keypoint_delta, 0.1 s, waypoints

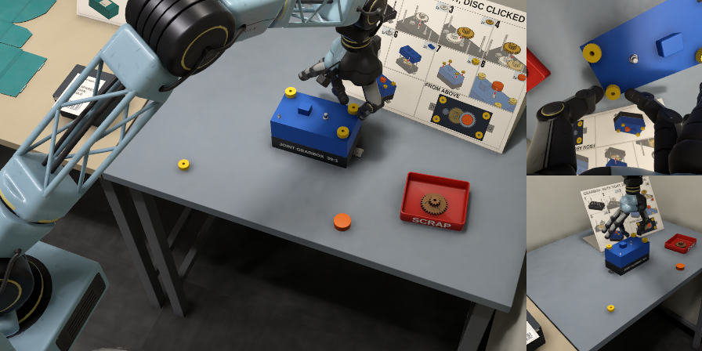R 118 1172 1046, 0 100 0, -64 0 77, 33, tips 0 -29 176, 30 125 157, 0 27 178, -30 125 157. Base. Camera 1291, -5 80 59, 100 6 0

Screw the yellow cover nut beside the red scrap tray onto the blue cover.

R500501500513500528488500475t500501500i500500500m500500500r500500500 B500500500
